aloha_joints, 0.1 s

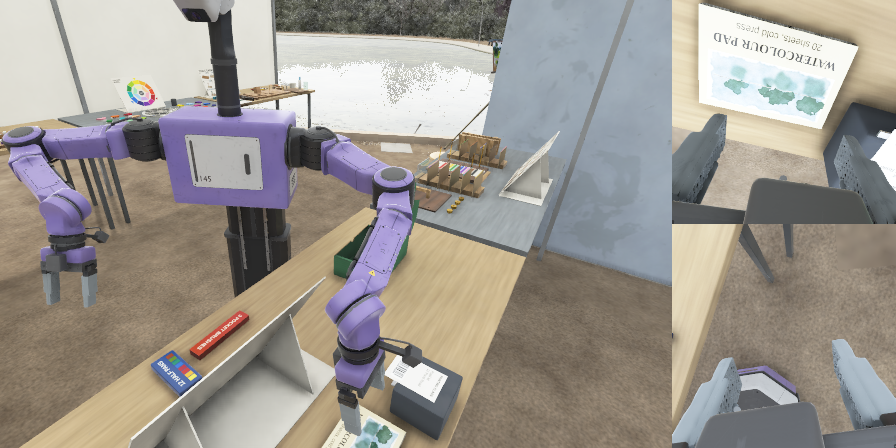R joints 87 80 79 133 -94 -81 81, 439 -282 940, 34 0 -94, 1 -100 0, 76. L joints 86 47 82 65 -69 -93 -67, 622 397 917, 6 14 -99, -91 42 0, 90. Torso joints 793. Base. Camera 1046 360 1514, -87 -5 -48, -8 100 3
[1.494, 0.825, 1.435, 1.135, -1.209, -1.625, -1.176, 0.96, 1.520, 1.404, 1.376, 2.315, -1.640, -1.417, 1.408, 0.81, 0.793, 0.000, 0.000, 0.000]

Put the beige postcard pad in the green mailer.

[1.392, 0.766, 1.419, 1.036, -1.302, -1.466, -1.303, 0.96, 1.522, 1.406, 1.378, 2.317, -1.635, -1.420, 1.407, 0.81, 0.792, 0.000, 0.000, 0.000]
